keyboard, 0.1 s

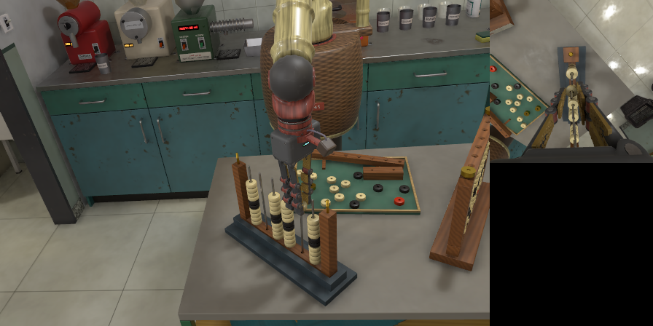R 46 579 729, 0 100 1, -75 1 -66, 25. Base. Camera 781, -7 54 84, 99 12 0

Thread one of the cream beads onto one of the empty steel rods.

> f19 x6
